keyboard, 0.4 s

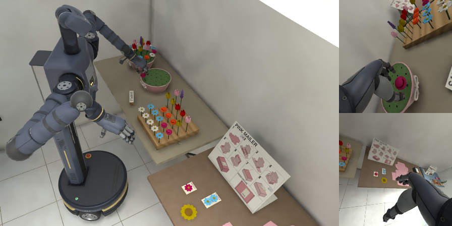R -154 823 688, 0 100 0, 100 0 0, 96, tips 15 -12 123, 21 106 124, 4 106 125, -13 107 122, -28 104 102. L -116 1201 1628, 22 96 15, -89 13 44, 42, tips 15 -8 125, 15 -85 126, 6 -44 74, -10 -40 66, -21 -39 60. Base. Camera 1321, 5 70 71, 100 -7 0

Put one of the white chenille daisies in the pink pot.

L> a4 r26 s39 e7 j2 x1
